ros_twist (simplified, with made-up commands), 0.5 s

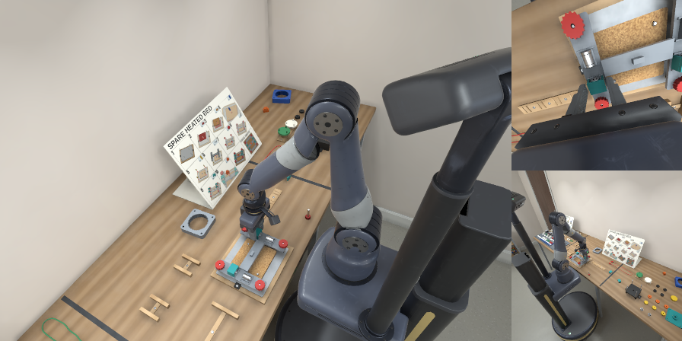R 356 49 884, 1 0 -100, 0 100 0, 38. Base. Camera 13 554 1753, 39 -60 -70, -87 -49 -6

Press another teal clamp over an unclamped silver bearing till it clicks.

twist: {linear: {x: 0.003, y: -0.017, z: 0.038}, angular: {x: 0.00, y: 0.00, z: 0.09}}
gripper: {position: 0.044}
cmd_vel: {linear: {x: 0.000, y: 0.000}, angular: {z: 0.000}}
